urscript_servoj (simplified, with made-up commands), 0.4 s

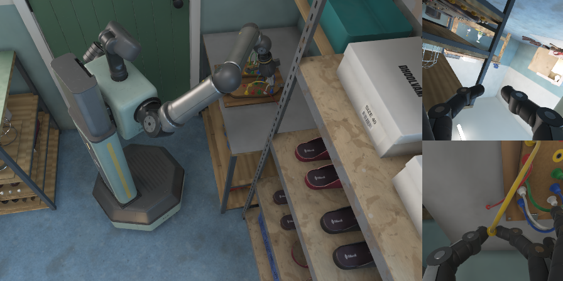R joints 143 28 -138 86 -78 27 75, 618 -337 946, 23 -25 -94, 55 83 -8, 6, tips 0 -14 144, 23 81 144, 0 10 145, -23 77 145. L joints 35 27 -136 67 -69 41 -126, -82 306 407, -99 -9 -7, 11 -95 -30, 21, tips 0 20 145, 23 -101 130, 0 -19 147, -23 -102 129. Torso joints 481. Base. Camera -307 -932 2089, 37 39 -84, 76 -64 4
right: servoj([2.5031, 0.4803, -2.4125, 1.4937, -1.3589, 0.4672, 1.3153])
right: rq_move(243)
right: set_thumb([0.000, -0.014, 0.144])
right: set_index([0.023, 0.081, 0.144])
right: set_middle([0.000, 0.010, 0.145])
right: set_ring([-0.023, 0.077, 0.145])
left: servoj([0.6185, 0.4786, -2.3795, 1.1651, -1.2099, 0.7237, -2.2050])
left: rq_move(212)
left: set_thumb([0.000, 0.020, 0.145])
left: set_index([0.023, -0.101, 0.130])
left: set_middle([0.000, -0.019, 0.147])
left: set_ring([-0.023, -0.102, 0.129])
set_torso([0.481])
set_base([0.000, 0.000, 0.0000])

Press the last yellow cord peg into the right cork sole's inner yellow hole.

right: servoj([2.5657, 0.4084, -2.4318, 1.5640, -1.2616, 0.4707, 0.8412])
right: rq_move(255)
right: set_thumb([0.000, 0.011, 0.131])
right: set_index([0.023, 0.079, 0.145])
right: set_middle([0.000, -0.025, 0.122])
left: rq_move(213)
left: set_index([0.023, -0.103, 0.129])
left: set_middle([0.000, -0.018, 0.147])
set_base([0.000, 0.000, 0.0001])
